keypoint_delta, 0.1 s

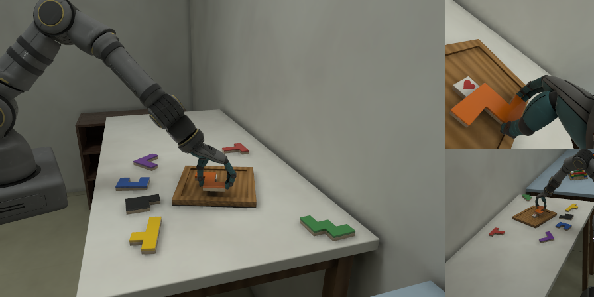R -18 359 713, 0 100 6, 100 0 -4, 50, tips 13 7 105, 17 70 106, 3 70 105. Base. Camera 1188, 0 35 94, 100 0 0

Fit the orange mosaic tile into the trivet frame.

R501501500514500500485499502t501518498i500487499m500493499 B500500500
